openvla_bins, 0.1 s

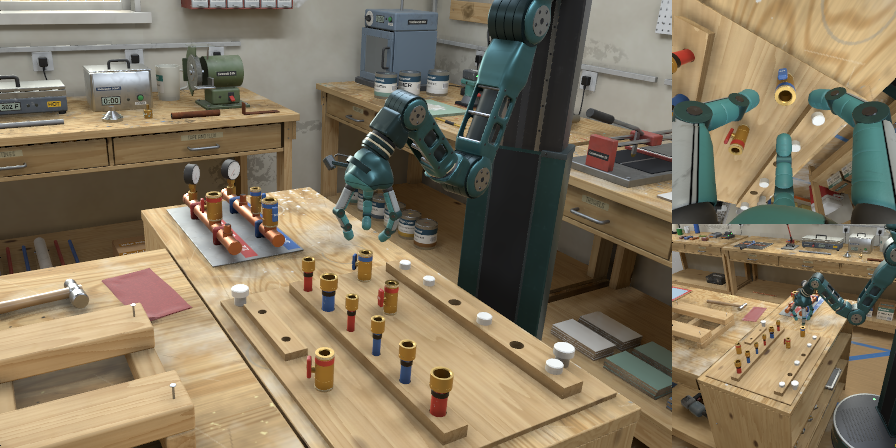R 59 11 1266, -3 93 37, 89 -14 43, 57, tips 0 -37 153, 32 18 153, -31 18 152. Base. Camera 594, 3 -93 -37

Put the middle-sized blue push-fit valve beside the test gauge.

128 128 128 128 128 128 98 128 128 128 128 128 128 128 128 128 128 128 128
